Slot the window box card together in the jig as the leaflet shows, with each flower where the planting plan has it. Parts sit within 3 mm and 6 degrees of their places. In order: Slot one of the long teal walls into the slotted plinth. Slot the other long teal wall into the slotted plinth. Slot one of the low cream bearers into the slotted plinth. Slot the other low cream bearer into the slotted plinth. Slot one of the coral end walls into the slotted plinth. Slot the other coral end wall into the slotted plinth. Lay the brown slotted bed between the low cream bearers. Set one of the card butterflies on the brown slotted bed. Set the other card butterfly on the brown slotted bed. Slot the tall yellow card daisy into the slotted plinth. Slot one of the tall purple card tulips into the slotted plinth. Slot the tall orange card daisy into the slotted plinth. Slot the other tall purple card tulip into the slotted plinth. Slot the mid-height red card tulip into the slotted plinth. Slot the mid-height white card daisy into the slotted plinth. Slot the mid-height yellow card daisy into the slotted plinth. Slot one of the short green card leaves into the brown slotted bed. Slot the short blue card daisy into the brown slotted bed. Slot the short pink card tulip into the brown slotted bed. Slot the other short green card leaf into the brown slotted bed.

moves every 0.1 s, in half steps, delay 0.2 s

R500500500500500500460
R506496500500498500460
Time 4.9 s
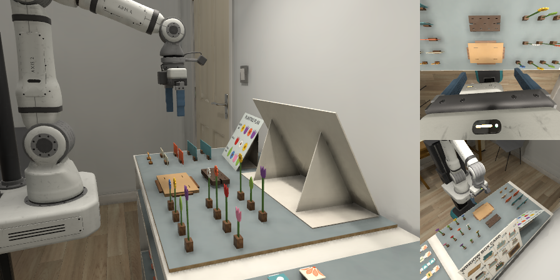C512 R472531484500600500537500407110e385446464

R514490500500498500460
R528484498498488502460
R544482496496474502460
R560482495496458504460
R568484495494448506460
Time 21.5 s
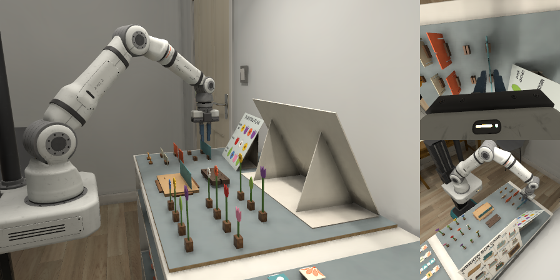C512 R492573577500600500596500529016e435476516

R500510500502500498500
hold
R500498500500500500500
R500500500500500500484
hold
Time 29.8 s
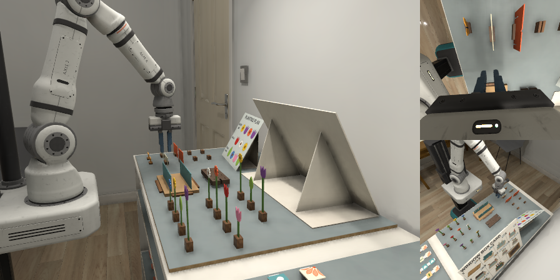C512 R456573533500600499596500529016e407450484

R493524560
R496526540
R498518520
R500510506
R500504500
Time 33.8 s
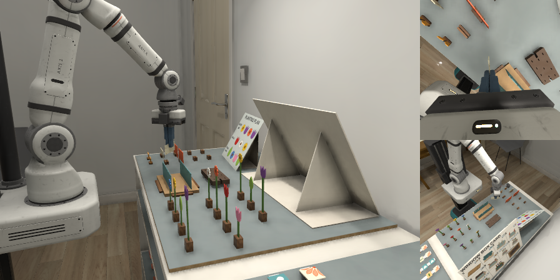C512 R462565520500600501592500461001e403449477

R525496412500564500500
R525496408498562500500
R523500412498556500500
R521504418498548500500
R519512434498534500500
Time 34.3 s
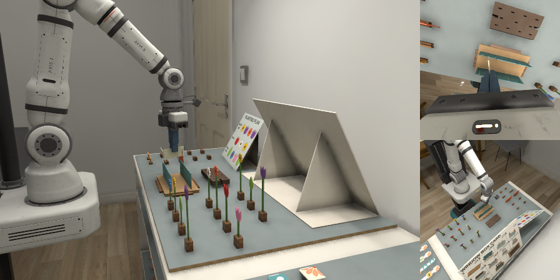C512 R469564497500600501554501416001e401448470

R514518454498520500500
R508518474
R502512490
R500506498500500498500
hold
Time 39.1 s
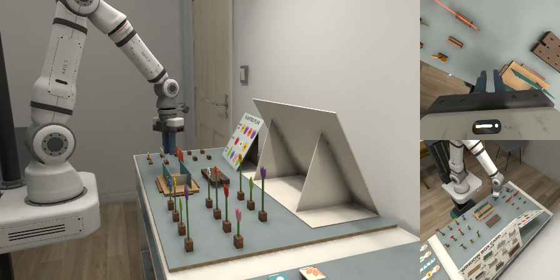C512 R460573526500600499584499446016e408451483

R471510612502438500500
R469512616500440502500
R469512614500442502500
R473512604502452500500
R477512588502464500500
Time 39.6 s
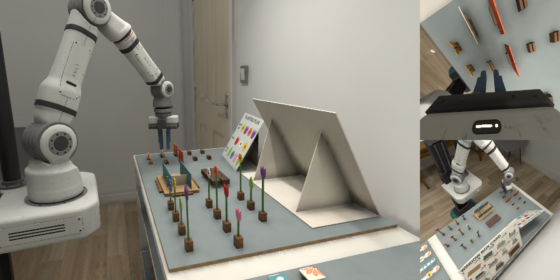C512 R452575555500600499600500500016e410456498

R481512566502478500500
R487512548502488500500
R494510526502494500500
R496508512
hold
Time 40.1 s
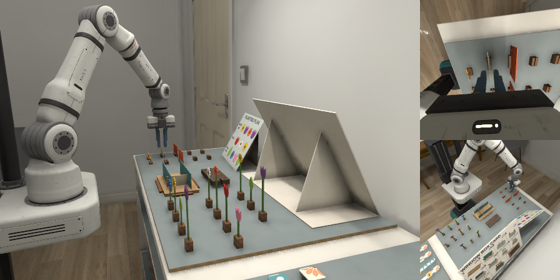C512 R446578576500600500596500529016e411462511

hold
hold
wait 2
R500512498
R500524498
R500526500
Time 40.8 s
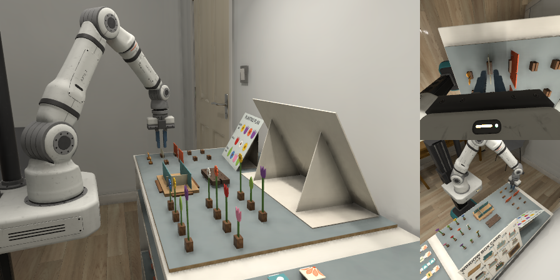C512 R445579577500600500596500530016e411463513

R500520500
hold
hold
hold
R500500500500500500484
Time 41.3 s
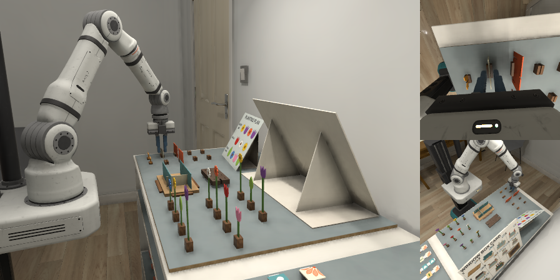C512 R445584577500600500596500530016e413464515

hold
hold
hold
hold
hold
hold
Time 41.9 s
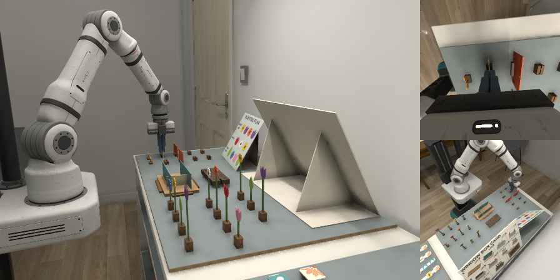C512 R445584577500600500596500530001e413464515

hold
R500490500
R500482500
R500478500
R502478498
R504478484500504500500
R508478464500512500500
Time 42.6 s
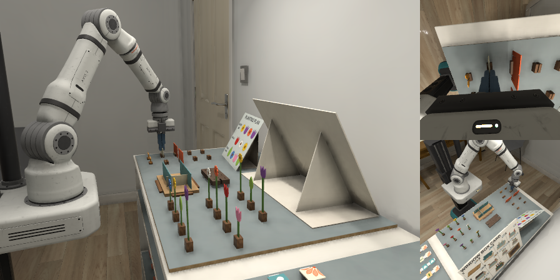C512 R445582577500600500596500530001e412463513

R517478436500526500500
R523478412500540500500
R527478398500552500500
R529478396498560500500
R527482398498564500500
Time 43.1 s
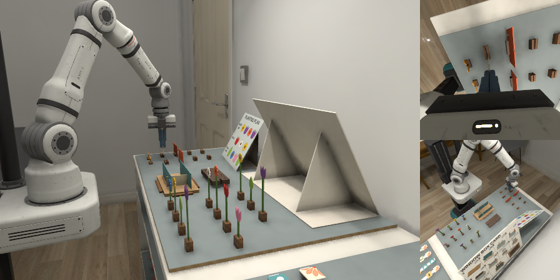C512 R449576565500600501599500512001e411458503

R527482402498566500500
R527482404500566500500
R527482406500566500500
R525482406498564500500
R525482404498564500500
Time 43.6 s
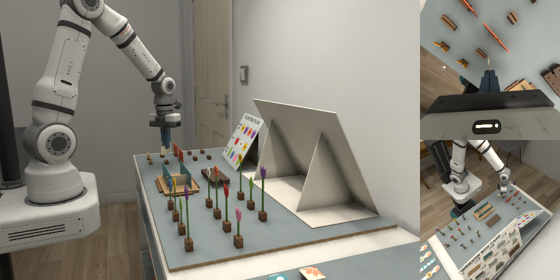C512 R456571538500600501590500456001e407451487

R527482400498564500500
R529482398498562500500
R527486404498554500500
R525492414498542500500
R519504432498528498500
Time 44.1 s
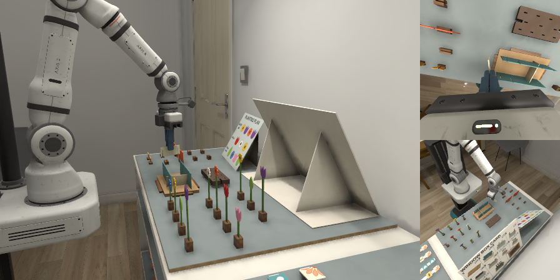C512 R464566513500600500551500414001e402448474

R515514452498516498500
R508514474
R504510490500502500500
R500506498
hold
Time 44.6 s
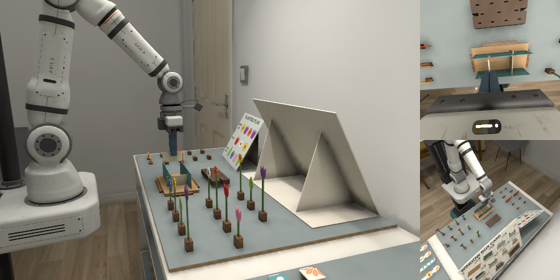C512 R468567497501600500529500404001e402448471

hold
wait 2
R500502500
R498506502
R498510502
R500512500
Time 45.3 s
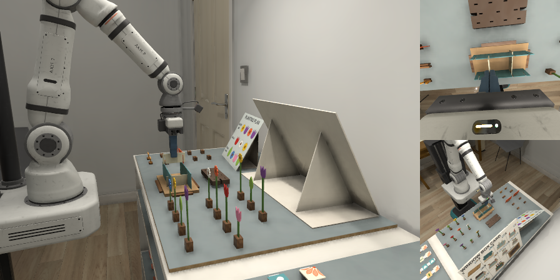C512 R468568497501600500529500404001e403448471

R500518500
R500522500
R500524500
R500522498
R500518498
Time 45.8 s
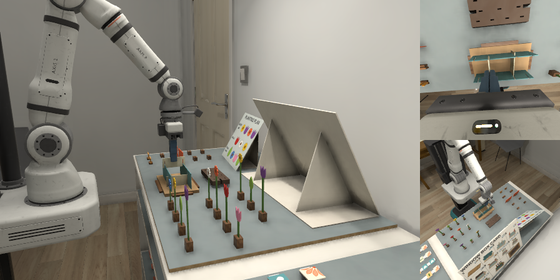C512 R468572497501600500529500404001e406449472

R500516500
R500518500
R500524500
R500524500
R500520500
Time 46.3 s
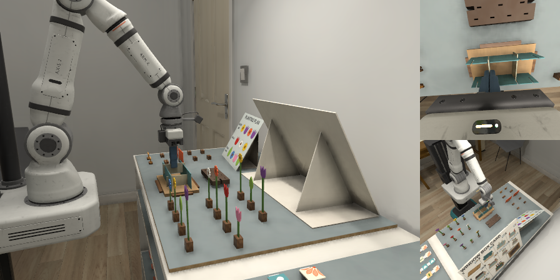C512 R468578497501600500529500404001e410450474

R500512500
R500506500
hold
hold
hold
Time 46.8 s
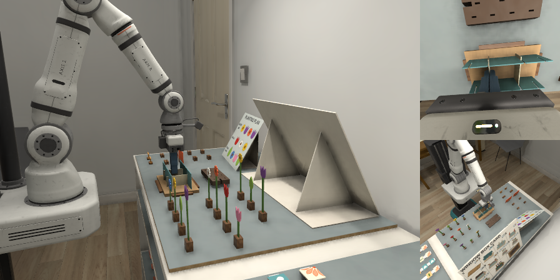C512 R468582497501600500529500404001e413451475

R500502500500500500511
hold
hold
hold
R498498500
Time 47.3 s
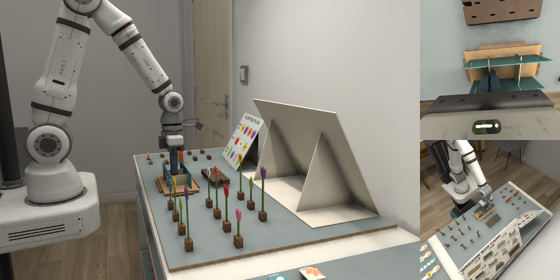C512 R468582497500600500529500404008e414451475

R498490500
R500482500
R500478500
R500478502
R500470508
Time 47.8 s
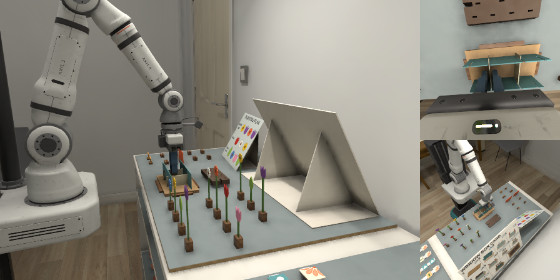C512 R468580497501600500529500404012e412450475

R502462518500496500504
R502462542500482500500
R501472566500466500500
R501484578500450502500
R501496578500440502500
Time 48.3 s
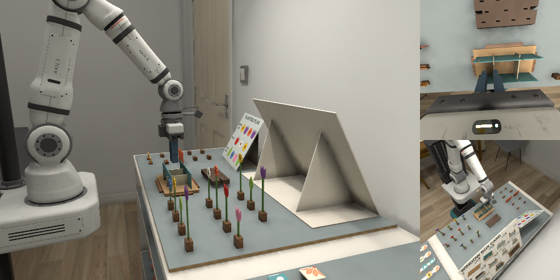C512 R468572501501600500534500406016e406449474

R501502572500436500500
R499504568500434500500
R499504566502434500500
R499504564502434500500
R499504564500434500500
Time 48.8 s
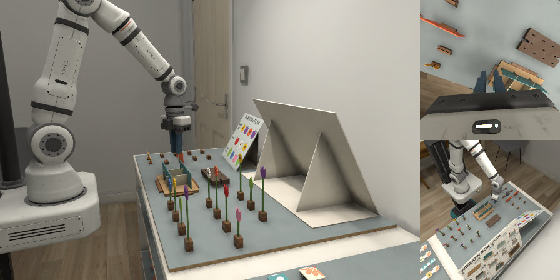C512 R468571521500600499577499436016e410451481

R499504566500436500500
R501504568500436500500
R501506568502438502500
R501506566502444502500
R501508562500454500500
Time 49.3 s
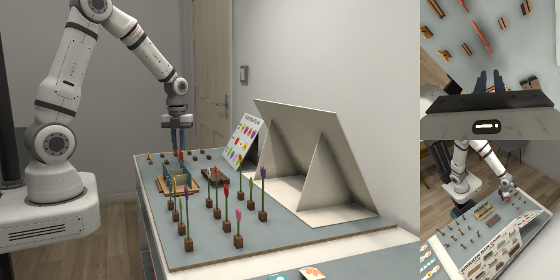C512 R468572538501600499600499491016e414454490

R499508554500468498500
R500510544502480500500
R500508526502490500500
R502508512
R500504504
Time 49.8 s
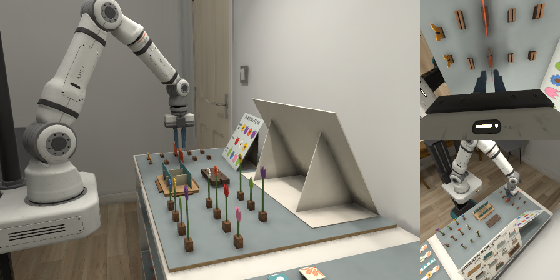C512 R468574554500600500596500528016e418458499

hold
hold
hold
hold
R500514500
R500526500
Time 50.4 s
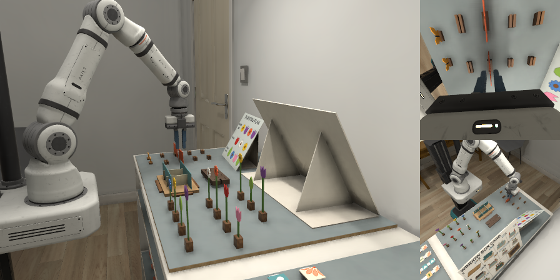C512 R468575555500600500596500530016e419459501

R500528500
R500520500
R500510500
hold
hold
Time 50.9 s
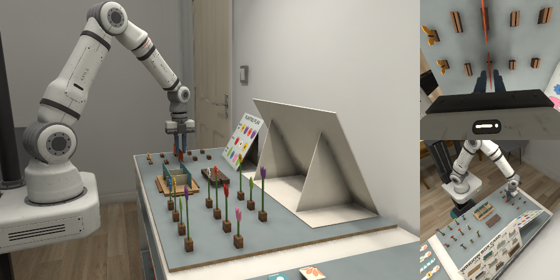C512 R468580555500600500596500530016e421461503

R500500500500500500484
hold
hold
hold
hold
hold
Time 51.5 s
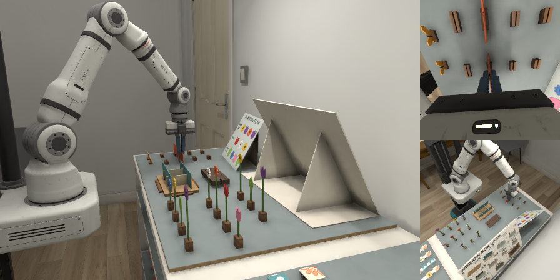C512 R468581555500600500596500530002e421461503

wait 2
R500490500
R500480500
R500478500
R500478498
R500468496
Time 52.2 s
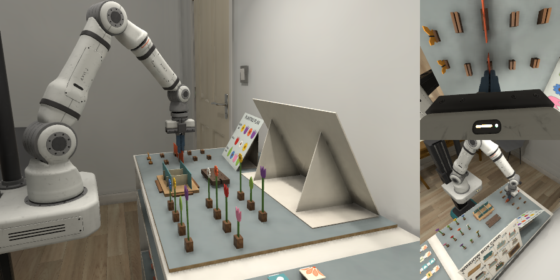C512 R468579555500600500596500530001e420460502

R500456488500504500500
R502444460500516500500
R505440428500530500500
R507454400500548500500
R509476386500562500500
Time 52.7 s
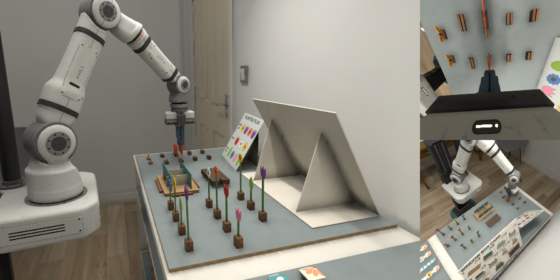C512 R468569552500600500597500525001e416456496

R509490386498566500500
R509494390498568500500
R509494396498568500500
R511494398500568500500
R509494398500566500500
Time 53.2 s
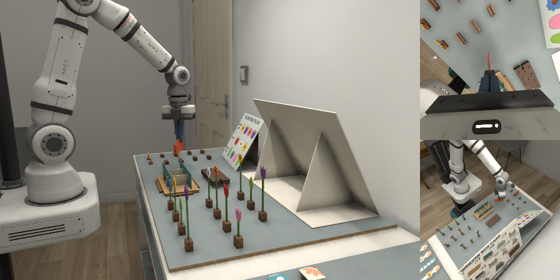C512 R471562524501600500596500473001e408450480

R509494396498566500500
R509494392498566500500
R509496390498566500500
R509500394498558500500
R509504404498548500500
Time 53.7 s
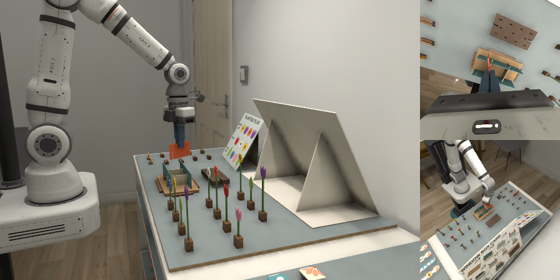C512 R474560497501600501563500423001e402448470

R507512424498532500500
R505520448498518500500
R502520472498508500500
R502512488
R500504498500500500500
